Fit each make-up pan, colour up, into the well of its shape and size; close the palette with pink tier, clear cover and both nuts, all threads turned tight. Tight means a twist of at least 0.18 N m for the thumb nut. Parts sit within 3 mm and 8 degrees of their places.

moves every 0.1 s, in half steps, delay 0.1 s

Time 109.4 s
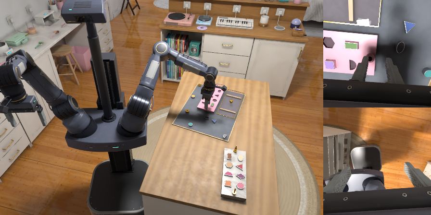C541 R361679431500600500400500498110e335648499 L558761551501600501457501410034e489677579

L424500422
L424504422
L428510427
L432516432
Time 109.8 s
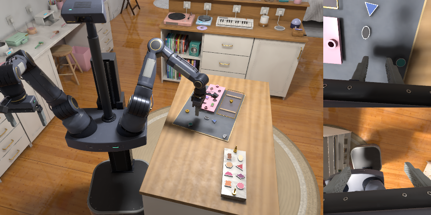C541 R361679431500600500400500498110e335648499 L542762534501600501457501410034e484670575

L445520445e503488488
L464522463
L484518483
L494510494
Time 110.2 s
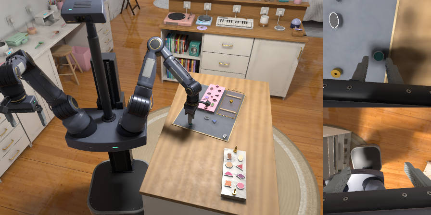C541 R361679431500600500400500498110e335648499 L534766526500600500457500410034e485668572

hold
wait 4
L501500503
hold
hold
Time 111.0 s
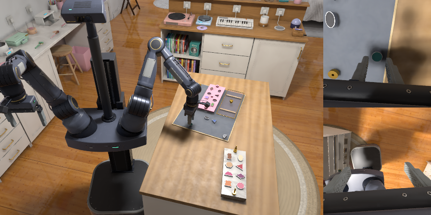C541 R361679431500600500400500498110e335648499 L534767526500600500457500410034e486668572

hold
L498506499500512500500
L498516499500522500500
L498520499500526500500
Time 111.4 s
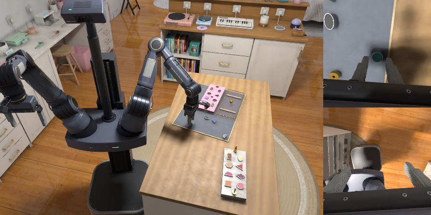C541 R361679431500600500400500498110e335648499 L534768526500600500450500413034e487669573

L499520502500524500500
L499520502500516500500
L500518500
L498510499
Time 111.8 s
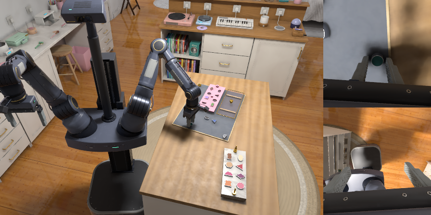C541 R361679431500600500400500498110e335648499 L534773526500600500440500420034e490672574

hold
hold
L499500502500500500465
hold
hold
